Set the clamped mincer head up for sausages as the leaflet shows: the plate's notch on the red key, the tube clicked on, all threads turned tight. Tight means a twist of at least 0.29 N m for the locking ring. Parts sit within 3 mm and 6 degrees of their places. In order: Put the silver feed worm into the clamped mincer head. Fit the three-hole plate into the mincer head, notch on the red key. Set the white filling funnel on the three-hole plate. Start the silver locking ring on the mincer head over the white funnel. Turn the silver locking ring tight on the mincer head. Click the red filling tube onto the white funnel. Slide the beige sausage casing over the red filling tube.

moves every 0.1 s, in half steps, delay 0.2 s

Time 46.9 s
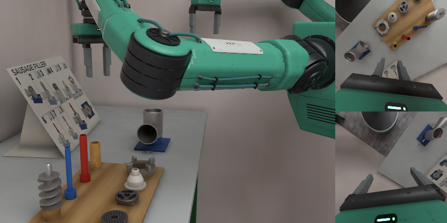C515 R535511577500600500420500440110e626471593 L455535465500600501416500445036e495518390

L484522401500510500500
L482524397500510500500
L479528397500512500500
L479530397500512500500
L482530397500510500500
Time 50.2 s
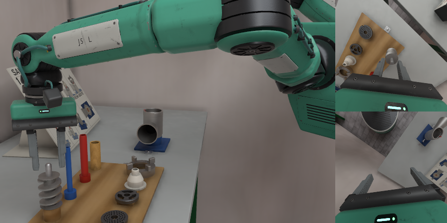C515 R535511577500600500420500440110e626472593 L443570401500600500406500467036e528498366

L503498500500500500464
hold
hold
hold
hold
hold
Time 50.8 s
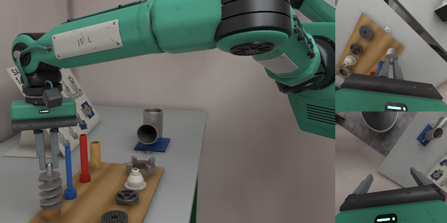C515 R535511577500600500420500440110e626472593 L443570401500600500406500467011e528498366

L503492500
L503482500
L503462500
L503438500
L506416505
L510402516500502500500
L515400532500504500500
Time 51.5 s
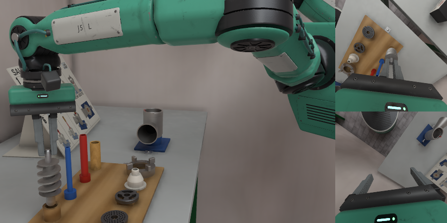C515 R535511577500600500420500440110e626472593 L443561401500600500406500467011e529497366

L523406551500506500500
L531418568502506501500
L535432579502506501500
L539446587500508500500
L541456593500508500500
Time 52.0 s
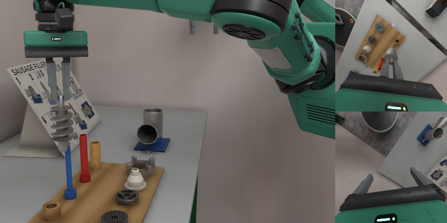C515 R535511577500600500420500440110e626472593 L449535416500600500404500472011e528492368

L541464596500508500500
L543472598502508501500e470482528
L544480599502508501500e470478532
L546484600500508500500e460490535
L546488600501508498500e451500540
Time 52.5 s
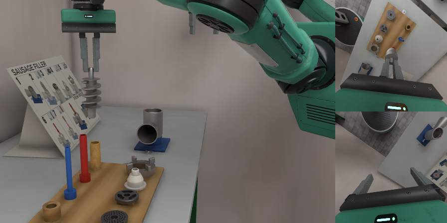C515 R535511577500600500420500440110e626471593 L458528440500600499402500478011e522490372

L544494599503508500500e461476546
L544498599503508500500e466466552
L547498601500508500500e461468559
L546502603500508500500e462464564
L543506600503506500500e471452569
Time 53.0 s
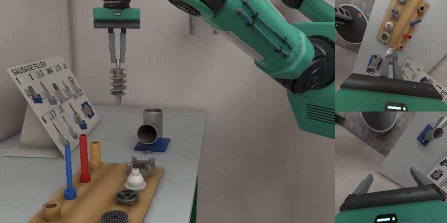C515 R535511577500600500420500440110e626471593 L470526467500600499401500486011e512485383

L543512600503506500500e472456574
L544514599502508501500e474456581
L544518599500508500500
L543520598500506500500
L537524588503506500500
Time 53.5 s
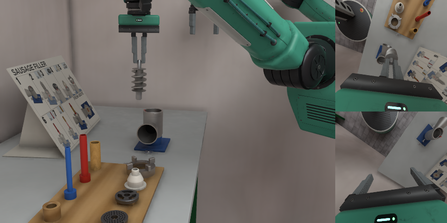C515 R535511577500600500420500440110e626471593 L481530494500600499400500493011e504473402

L531526573
L523526551502502501500
L513520528500502500500
L507512511
hold
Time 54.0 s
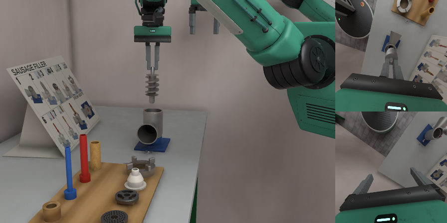C515 R535511577500600500420500440110e626471593 L489537514500600500400500497011e501463423

hold
hold
hold
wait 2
L503496500
hold
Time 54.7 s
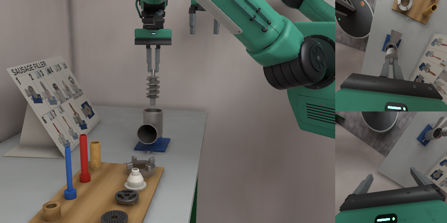C515 R535511577500600500420500440110e626471593 L489539515500600500400500497011e501463424

hold
L504504501
L506514502
L504526501
L503536500
L503540500
L504542498
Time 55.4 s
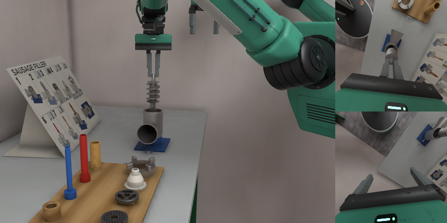C515 R535511577500600500420500440110e626471593 L489544515500600500400500497011e500464426

L506550499
L504558498
L504558498
L504552498e489510524
L504542498
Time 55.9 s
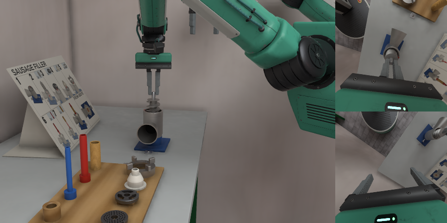C515 R535511577500600500420500440110e626471593 L489559515500600500400500497011e496468429

L504530498
L503518500
L503510500
L503502500502500501500
hold
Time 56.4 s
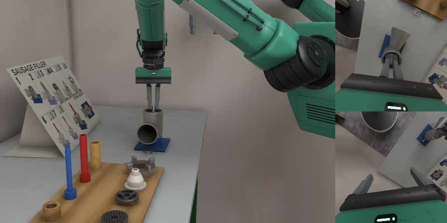C515 R535511577500600500420500440110e626471593 L489569515500600500400500497011e494470433

hold
hold
L503498500500500500540
L503498500500500500540
L504498498500500500540
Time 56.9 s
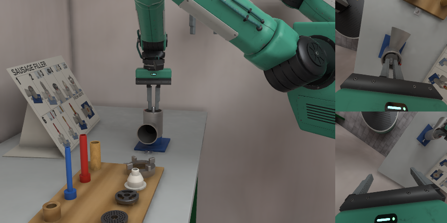C515 R535511577500600500420500440110e626471593 L489569515500600500400500497024e494470433

L504498498500500500522
hold
hold
L503494500
L503484500
L502476491
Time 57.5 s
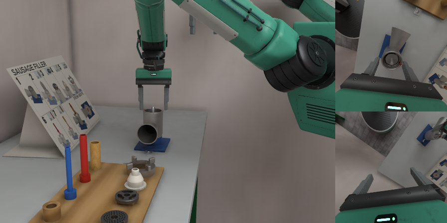C515 R535511577500600500420500440110e626471593 L490569515500600500400500497067e493470433

L500472477
L499478456500502500500
L495486432500504500500
L493494413499504502500
L490502400499504502500e516548396
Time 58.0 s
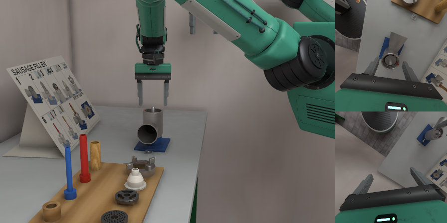C515 R535511577500600500420500440110e626471593 L489564510500600500400500498067e495471425

L491508399500506500500e525550397
L493512400498508499500e541516415
L493514400497508500500e555488434
L491514399499506502500e563476440
L491516396499506502500e564484438
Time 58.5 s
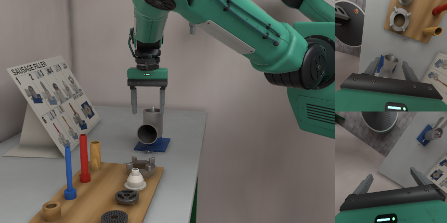C515 R535511576500600500420500440110e626471593 L486566485501600501400501503067e502481397

L489518394499506502500e564484448
L491522396497506500500e562480460
L491524396497506500500e559478468
L491524399499506502500e554480474
L491526399499506502500
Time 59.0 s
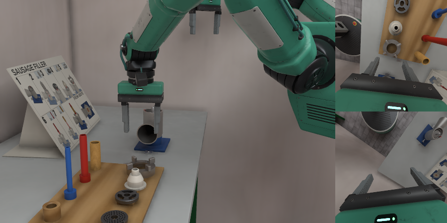C515 R535511577500600500420500440110e626471593 L483572457500600501400500509067e520476382

L491530399500506500500
L490534403500506500500
L491534414497506500500
L495534429497506500500
L498530450
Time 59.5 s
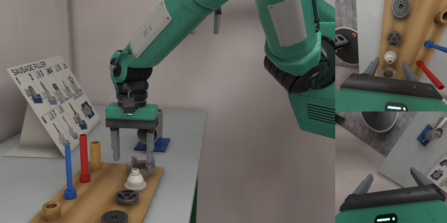C515 R535511577500600500420500440110e626471593 L480580430500600501401500515067e534473375

L500524472
L502514488
L502504497
L503500500
L503498500500502500500
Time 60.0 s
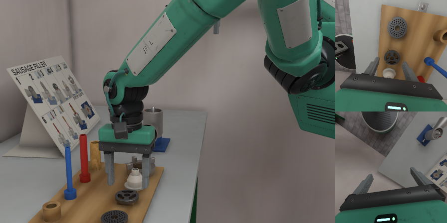C515 R535511577500600500420500440110e626471593 L478588418500600500402500518067e535474373

hold
hold
L501502498
L498510499
L498518499
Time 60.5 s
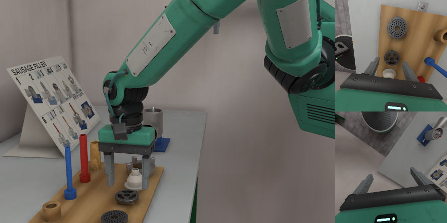C515 R535511577500600500420500440110e626471593 L478588418500600500402500519067e535474373

L500524500
L503520500
L503512500
L503504500
L503500500
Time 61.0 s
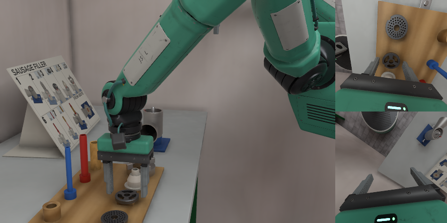C515 R535511577500600500420500440110e626471593 L478594418500600500402500518067e532477373

hold
hold
L503498500500500500460
L503498500500500500460
L503498500500500500460
L503498500499500502490
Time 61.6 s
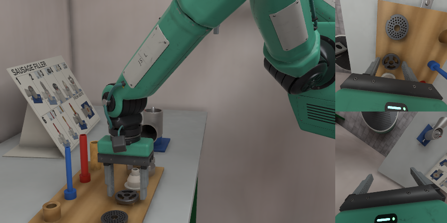C515 R535511577500600500420500440110e626471593 L478594418500600500402500518053e531477374

L503492500499500502490
L503484500502500501490
L502470507502496501500
L505456517500490500500
L506448538500480500500
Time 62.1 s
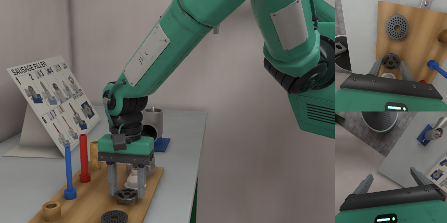C515 R535511577500600500420500440110e626471593 L478593418500600500402500518051e532476373

L509446563500468500500
L512448581500454500500
L513454590500440500500
L514458595500432500500
L514462598500426500500e457482545
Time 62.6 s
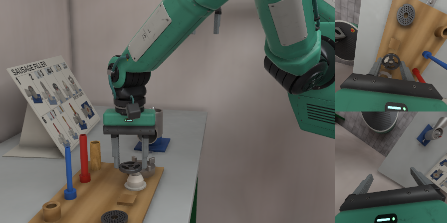C515 R535511577500600500420500440110e626471593 L479580431500600500400500494051e533471376

L514464598502422501500e453482552
L515466601502420501500e452484554
L515468601502422501500e452484561
L514472598502422501500e454480571
L513474600502422501500e458472582
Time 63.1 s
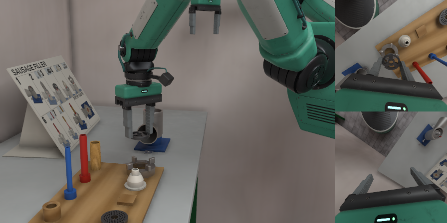C515 R535511577500600500420500440110e626471593 L482570457500600499428499431051e521466389

L513476602502422501500e464468591
L513478602502420501500e461484584
L513478602502420501500e456502575
L512482601502424501500e456506575
L512486601502426501500e456512578
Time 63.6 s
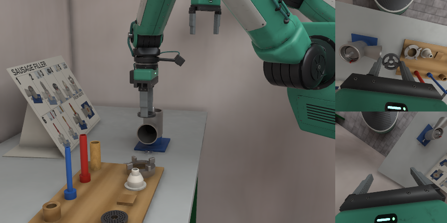C515 R535511577500600500420500440110e626471593 L486564488500600499500499400051e508459415

L511494593503434502500e459518572
L509502579503446502500e463524560
L507508556503462500500e468524546
L505512529503476500500e478522528
L503510512502486501500e486514514
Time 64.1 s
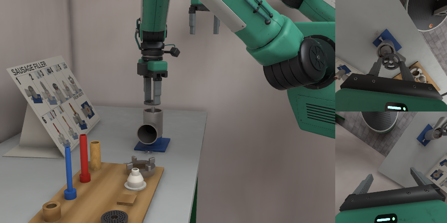C515 R535511577500600500420500440110e626471593 L489562511500600499553500415051e500462430

hold
hold
hold
hold
hold
hold
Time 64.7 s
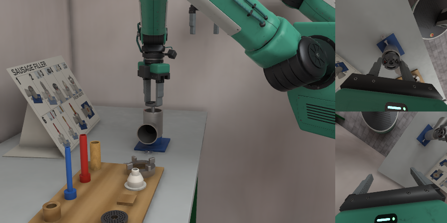C515 R535511577500600500420500440110e626471593 L489564515500600500563500422051e497465434

L502504497
L502510497
L503514500
L503516500
L503516500
L503512500
